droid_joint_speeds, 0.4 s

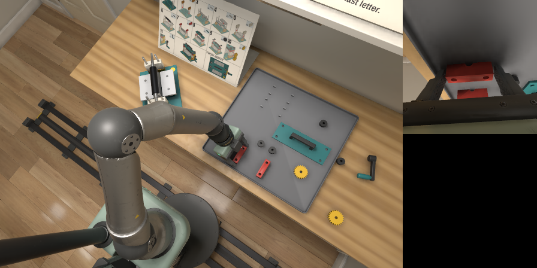R joints -19 32 -23 126 -34 29 -60, 444 -109 23, -1 -47 -88, 100 -1 -1, 79. Torso joints 469. Base. Camera 267 -207 958, 17 27 -95, 54 -83 -14

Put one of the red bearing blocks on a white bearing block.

[0.00, 0.00, 0.00, 0.00, 0.00, 0.00, 0.00, 0.47, 0.000, 0.000, 0.000, 0.000]
